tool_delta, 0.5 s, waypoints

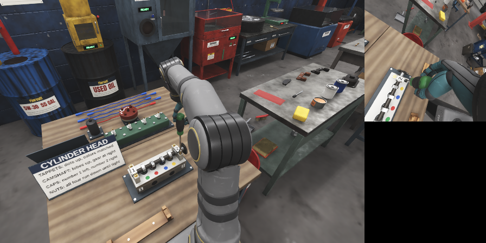R -7 444 521, -37 93 -9, 90 38 22, 31, tips 13 18 104, 20 61 106, 5 63 105. Base. Camera 753, 0 65 76, 100 0 0

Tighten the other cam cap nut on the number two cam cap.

R499499500500552628485t500509498i499494498m500493498 B500500500
